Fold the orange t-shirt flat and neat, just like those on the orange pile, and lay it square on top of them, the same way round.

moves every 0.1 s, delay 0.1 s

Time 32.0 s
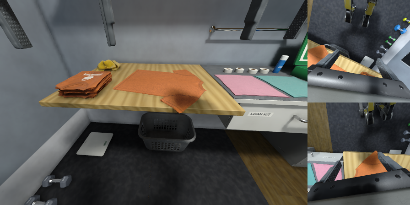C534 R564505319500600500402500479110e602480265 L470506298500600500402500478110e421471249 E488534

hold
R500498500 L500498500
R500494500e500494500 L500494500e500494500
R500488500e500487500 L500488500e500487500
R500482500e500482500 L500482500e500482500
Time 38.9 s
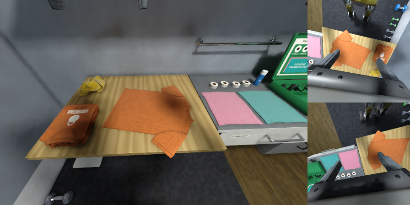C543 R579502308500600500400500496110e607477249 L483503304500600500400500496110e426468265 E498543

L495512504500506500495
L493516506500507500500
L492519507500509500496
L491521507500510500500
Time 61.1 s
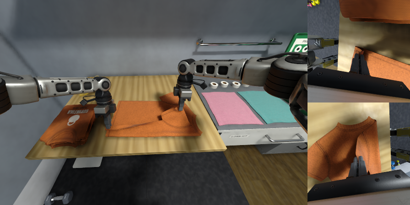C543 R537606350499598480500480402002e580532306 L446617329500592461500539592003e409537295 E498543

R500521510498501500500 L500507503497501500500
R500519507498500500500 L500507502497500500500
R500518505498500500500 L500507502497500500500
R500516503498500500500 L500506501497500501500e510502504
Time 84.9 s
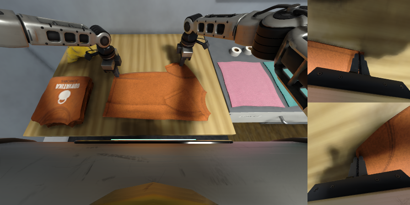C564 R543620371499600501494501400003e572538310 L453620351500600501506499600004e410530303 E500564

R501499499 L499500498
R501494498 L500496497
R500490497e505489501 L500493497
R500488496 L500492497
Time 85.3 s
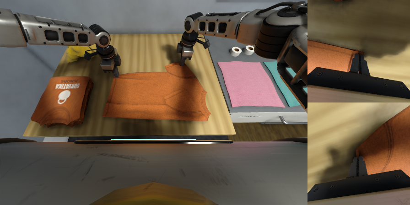C564 R543617370500600500494500400003e574535310 L452618350500600500506500600004e409529303 E500564

R500493497
R500498499
hold
hold
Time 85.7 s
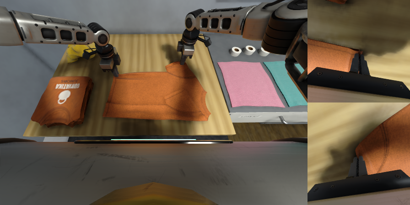C564 R543615369500600500494500400003e575534310 L452617349500600500506500600004e409528302 E500564

R500495496 L500498499
R499489493501499500500 L500497499501499500500
R500486491503499500500 L500496499502499500500
R500486489503500499500 L500496498503500500500
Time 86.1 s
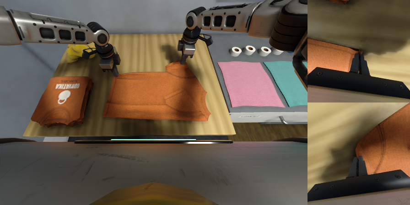C564 R543612367500600502495502400003e578532309 L452616349500600501505499600004e408528302 E500564

R499487487503500500500 L500496497503500500500
R499487486503500500500 L499496496503500500500
R500488483504500500500 L499497496504500500500
R499490480505500500500e516483493 L499497496505500500500
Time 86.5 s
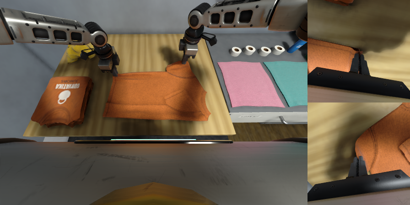C564 R542606360500600508495508400003e588524306 L452614347500600507505493600004e405526300 E500564

R499491477505500500500 L499497495505500500500
R499492475506500499500 L500497494505500500500
R499495473507500499500 L500497493507500500500
R498497471507500500500 L499497493508500499500
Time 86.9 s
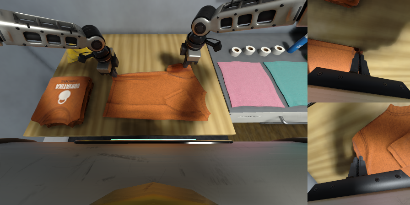C564 R542603349501598518495518402003e595517302 L452613345500599516505484599004e402524298 E500564

R498499470507500500500 L499499492508500499500
R499502469507500499500 L500499491508500500500e493496494
R499503470507500500500 L500500491508500500500
R499504470507500500500 L500501492508500499500
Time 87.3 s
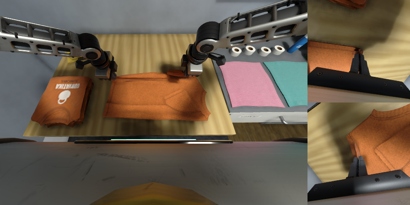C564 R541603337501596527495527404003e599516299 L452612342501597526505474596004e399523295 E500564

R498505470506500500500e505502497 L499503492508500500500
R498506471506500499500 L499503493509500500500
R499507473506500499500 L499503493508500500500
R499509474505500499500e503516500 L500503493507500499500
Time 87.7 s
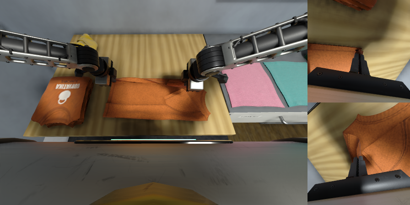C564 R540605325502593537496537407003e602517298 L452614338502592538505462592004e395525292 E500564

R499509476504500500500e504523498 L500503495507500499500
R499508478504500500500 L500503495507500500500
R499508479504500500500 L500503495506500500500
R499509481504500500500 L500503496505500500500
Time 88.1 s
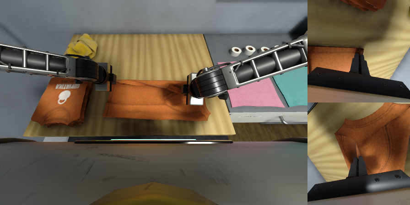C564 R540609314502590543495543410003e603525297 L452615336502588547504453588004e393528290 E500564

R499509483503500500500e499520499 L500503497505500500500
R499508486502500499500e502523497 L500503497504500500500
R500504492
R500501497501500500500
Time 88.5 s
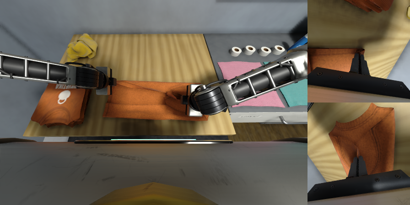C564 R540612307502588547496547412003e603535297 L452616334502585553504447585004e391531288 E500564

R500500500
L500500500
hold
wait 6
R500501498 L500500498501500500500
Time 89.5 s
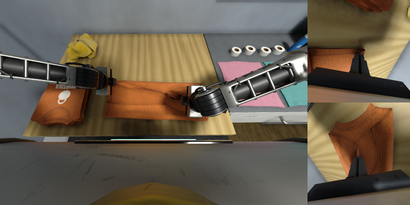C564 R540612307502588547496547412003e603535297 L452616334502585553504447585004e392531288 E500564

R500502495 L500501496502500500500
R500503493 L499501495503500500500e495509493
R500503492 L499501494503500499500e494510491
R499503492 L499501493503500499500e495506493
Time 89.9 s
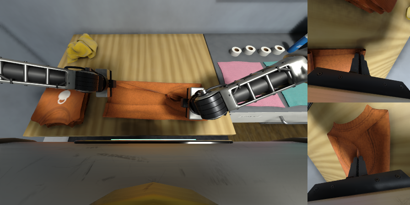C564 R540613305502588547496547412003e603536297 L452616333503583555504445583004e391533287 E500564

R499503492 L500501493503500500500e496505495
R500503493 L500501494502500500500
R500502495 L500501496502500500500
R500501497
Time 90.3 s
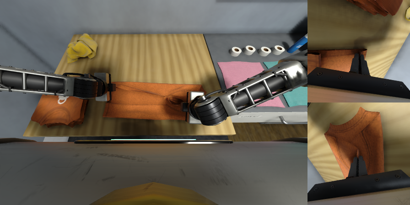C564 R539614302502588547496547412003e602538297 L451616330503581558504441581004e389536284 E500564

hold
hold
hold
R500499497496500500511 L500498497495500500510
R500497494492500500531 L500496495490500501528
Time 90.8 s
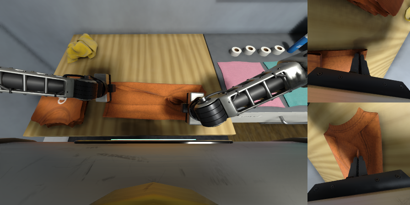C564 R539614301502589546496546411006e602539297 L451617329503582558504442581004e389536284 E500564

R499496491489500501500 L500495493487500501500
R499496489487500501518 L499496491485500501519
R499496488486500500500 L499497489484500501500
R500496487486500500510 L500497489484500501510
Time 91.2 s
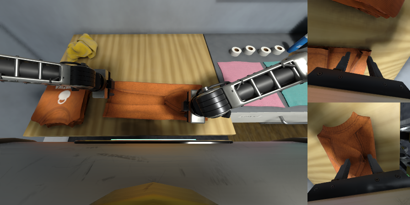C564 R539613297501595530495530405052e604535296 L451615326502592540505460591050e389531285 E500564

R499497488486500501500 L500498490484500500500
R499499490487500501500 L500500492485500500500e506490508
R500499495492500501500 L500500495490500500500
hold
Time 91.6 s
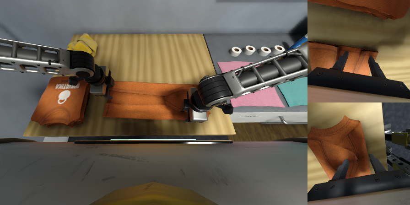C564 R539611292500599511495511401062e605531295 L451614322501598519505481598060e391526288 E500564

R500500500500500500500
hold
R499501500500500500496 L500501501499500501497
R497504502496500500500e495498504 L500502503492500501500
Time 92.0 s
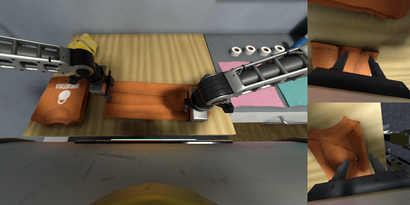C564 R539611292500599510495510401059e606531295 L451614322501599517505483598057e392525289 E500564

R495506504492500500495e492497506 L500503506485500501500
R496507505490500500500 L500504508482500501500
R498507504489500501496 L501506506482500501497
R499507501489500501500 L501505503484500500500
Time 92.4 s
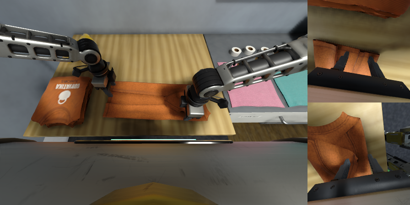C564 R537615294500600496495496400050e603531297 L451616325499600492505508600054e399526295 E500564

R500505498489500501500 L501503499487500500500
R500503494492500501500 L500502493492500500500
R500501491495500500500 L500501488
R500500488497500500500 L499501485
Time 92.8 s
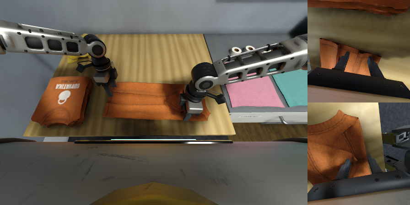C564 R537616292499599484495484401050e603532297 L451617322499598479505521598054e401528297 E500564

R499499487 L499501485
R500500487 L499500484
R500500488 L499500484
R499499488 L499500486e496495497
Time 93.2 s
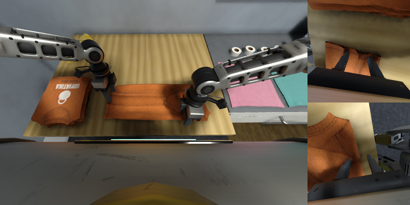C564 R537616287499598483495483402050e604533296 L451617316499598479505521598054e398528295 E500564

R499497489 L499498488e495495496
R500492492503500500500 L500493491503500500500e493495494
R500486495506500499500 L500488494506500500500
R500481498508500499500 L499483498507500500500
